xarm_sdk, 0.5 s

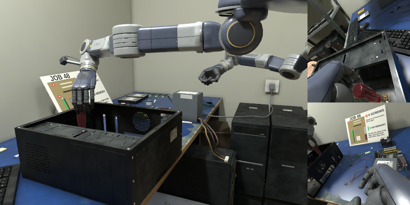R 565 -64 215, -59 58 -56, 74 67 -9, 8, tips 18 30 106, 18 64 108, 7 43 74, -10 40 66, -21 40 59. L 458 576 186, -2 2 -100, 89 -45 -2, 23, tips 16 -28 125, 22 -67 126, 4 -64 125, -13 -59 121, -28 -61 109. Base. Camera -421 692 411, 88 -40 -24, -42 -91 -2
right.set_servo_cartesian([564.5, -64.0, 214.8, -170.8, -55.2, 124.7])
right.set_gripper_position(71)
right.move_thumb(17.6, 30.4, 106.5)
right.move_index(17.6, 63.8, 107.9)
right.move_middle(6.6, 43.1, 74.4)
right.move_ring(-9.7, 40.1, 65.8)
right.move_little(-21.0, 39.6, 59.5)
left.set_servo_cartesian([457.6, 576.3, 186.2, -178.6, -0.8, 63.2])
left.set_gripper_position(201)
left.move_thumb(15.8, -27.6, 124.8)
left.move_index(21.5, -67.1, 125.7)
left.move_middle(3.9, -63.7, 124.9)
left.move_ring(-12.9, -59.0, 121.4)
left.move_little(-27.6, -60.8, 108.8)
base.move(0.0, 0.0, 0.0)

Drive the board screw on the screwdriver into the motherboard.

right.set_servo_cartesian([564.4, -63.8, 214.9, -170.9, -55.2, 124.7])
right.set_gripper_position(74)
right.move_thumb(17.6, 29.6, 106.6)
right.move_index(17.5, 63.7, 107.8)
right.move_middle(6.6, 43.2, 74.6)
right.move_ring(-9.7, 40.4, 64.9)
right.move_little(-21.7, 39.6, 58.9)
left.set_servo_cartesian([453.9, 579.6, 185.3, -179.1, -0.5, 24.9])
left.set_gripper_position(69)
left.move_thumb(19.7, -55.8, 114.7)
left.move_index(20.1, -43.6, 116.8)
left.move_middle(4.4, -58.8, 123.2)
base.move(0.1, 0.0, 0.0)
